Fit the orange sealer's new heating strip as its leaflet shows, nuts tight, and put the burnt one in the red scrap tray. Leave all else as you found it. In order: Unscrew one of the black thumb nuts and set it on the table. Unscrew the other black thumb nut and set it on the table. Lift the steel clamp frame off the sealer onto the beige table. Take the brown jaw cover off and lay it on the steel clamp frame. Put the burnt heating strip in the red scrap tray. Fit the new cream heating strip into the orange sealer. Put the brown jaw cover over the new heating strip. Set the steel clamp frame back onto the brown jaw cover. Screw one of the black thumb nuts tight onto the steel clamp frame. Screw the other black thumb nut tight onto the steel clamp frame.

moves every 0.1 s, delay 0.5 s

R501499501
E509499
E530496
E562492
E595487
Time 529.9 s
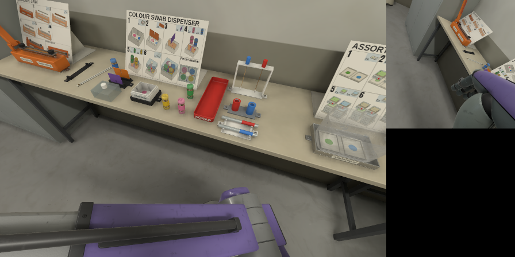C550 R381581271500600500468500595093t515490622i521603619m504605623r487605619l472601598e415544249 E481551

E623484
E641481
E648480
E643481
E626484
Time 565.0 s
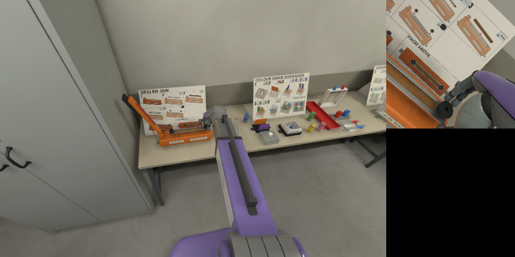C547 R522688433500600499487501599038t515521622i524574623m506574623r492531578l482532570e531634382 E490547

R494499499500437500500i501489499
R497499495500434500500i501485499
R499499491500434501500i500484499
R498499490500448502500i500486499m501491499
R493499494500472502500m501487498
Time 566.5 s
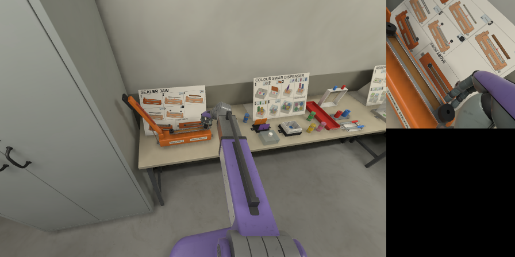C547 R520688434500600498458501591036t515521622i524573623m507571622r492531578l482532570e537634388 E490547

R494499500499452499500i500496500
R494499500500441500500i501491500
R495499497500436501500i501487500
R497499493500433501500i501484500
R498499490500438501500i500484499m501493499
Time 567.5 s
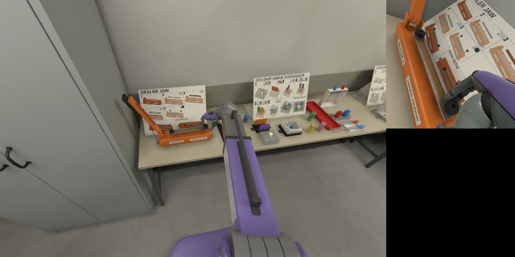C547 R521687429501600500420501560042t515521622i524573623m506583624r492531578l482532570e543634388 E490547

R507499508501564500500m500500499
R507498502502562499500m500504501
R503498500502560499500m500505501
R500498500501559499500
R500499500501560499500
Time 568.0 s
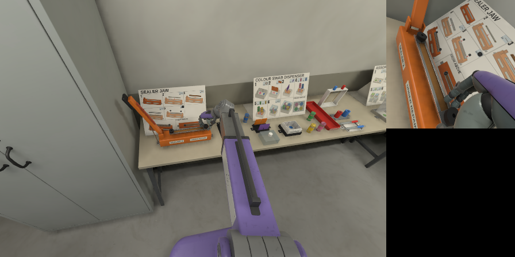C547 R517688432500600498431501572035t515521622i524573623m506569622r492531578l482532570e540634392 E490547

R501498501501563499500
R501498501501565498500
R501498500500565498500
R501499500500564499500
R501499500499565499500
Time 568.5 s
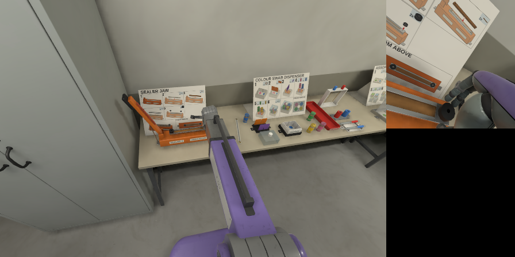C547 R519688433499600499525502597038t515521622i524574623m506574623r492531578l482532570e522634381 E490547

R501499500499565499500
R500498500499564499500
R501498499499562500500
R501498499498546500500
R502498499498522500500
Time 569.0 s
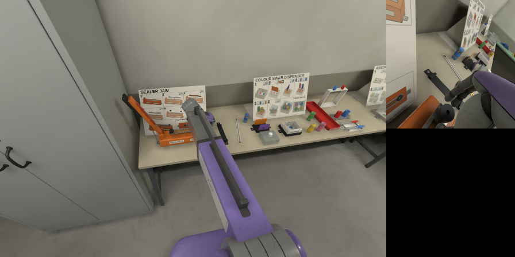C547 R519688434499600501597501525038t515521622i524574623m506574623r492531578l482532570e502634396 E490547

hold
R501499499
hold
hold
R501499499500499500500t500502500i500498500m500499500
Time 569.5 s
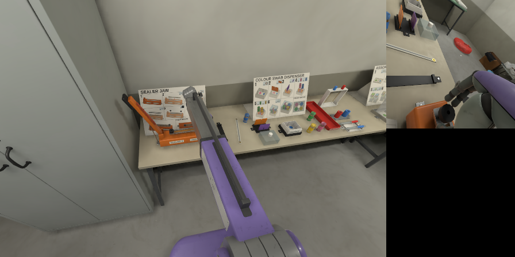C547 R519688434501600501578500437038t515521622i524574623m506574623r492531578l482532570e500635422 E490547

R501499499500498500500t500505500i500495500m500496500
R501499499500498500500t500506500i500494500m500495500
R501499499500498500500i500494500m500495500
R501499499500497501500t499505500i500494500m500495500
R501498499500497501500t499504500i500494500m500495500
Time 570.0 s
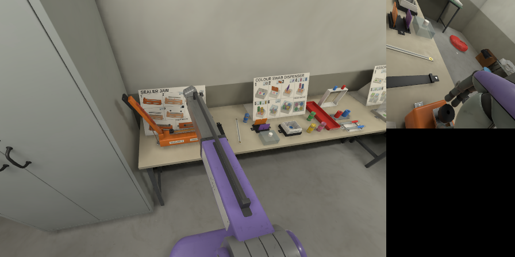C547 R519688434501600500577500436038t515521622i524574623m506574623r492531578l482532570e501635424 E490547

R501498499500496500500t500499500i500494499m500495500
R501499499500495500500i500498500m500498500
R500499499500491500500t501510497i499495499m500497499r500500499l501500499
R500499500501485500500t501519494i499492498m500494497r500499496l501499496
R500499499501468500500t502524491i498488497m499491496l502499496
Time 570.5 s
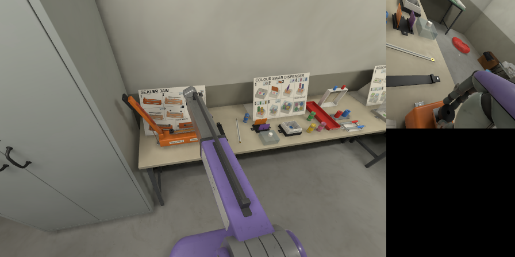C547 R519688434500600500580500439025t515527622i524566623m506567623r492531578l482532570e501635423 E490547

R501499499500451500500t501522492m499490496r500499496l502499496
R501499499500440500500i498488497r500499496l502500496
R501499499500437500500m500490496r500499496l501499496
R501498498501436500500r500499496l501499496
R501499498501437500500r500499496l500499496
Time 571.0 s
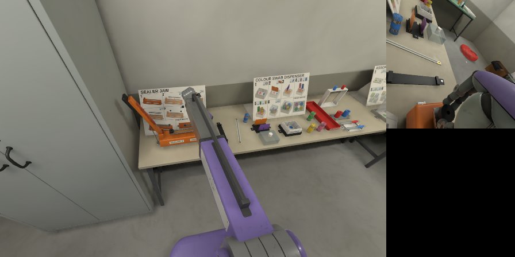C547 R519688434500600500589500454021t515529622i524564623m506565623r492531576l482532568e499635420 E490547

R501499498501437501500r500499496
R501499499501438501500r500499496l500500498
R501499499501440501500r500499496l500501498
R502499499501442501500
R502499499501443501500
